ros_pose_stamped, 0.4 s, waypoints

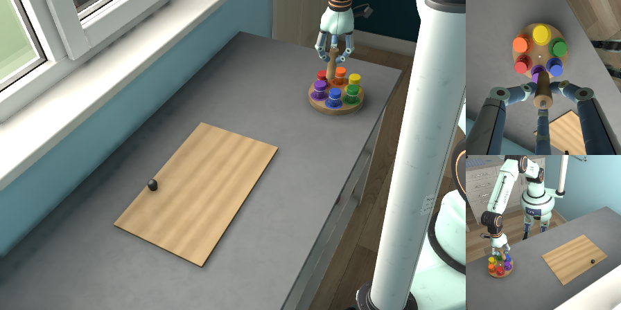R 604 -48 177, 0 0 -100, -88 48 0, 20, tips 0 -19 146, 16 9 146, -14 8 146. Base. Camera -308 482 854, 68 -16 -72, -29 -96 -6
pose: {position: {x: 0.6044, y: -0.0484, z: 0.1769}, orientation: {x: -0.508, y: 0.861, z: 0.000, w: 0.002}}
gripper: {position: 0.0199}
thumb: {thumb_x: 0.0000, thumb_y: -0.0190, thumb_z: 0.1458}
index: {index_x: 0.0164, index_y: 0.0094, index_z: 0.1462}
middle: {middle_x: -0.0140, middle_y: 0.0076, middle_z: 0.1462}
base: {forward: 0.0000, left: 0.0000, turn_left: 0.000}

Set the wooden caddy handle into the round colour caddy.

pose: {position: {x: 0.6148, y: -0.0826, z: 0.1574}, orientation: {x: -0.508, y: 0.861, z: -0.003, w: 0.002}}
gripper: {position: 0.0049}
thumb: {thumb_x: 0.0000, thumb_y: -0.0051, thumb_z: 0.1395}
index: {index_x: -0.0016, index_y: -0.0016, index_z: 0.1352}
middle: {middle_x: 0.0043, middle_y: -0.0021, middle_z: 0.1349}
base: {forward: -0.0001, left: -0.0002, turn_left: 0.000}
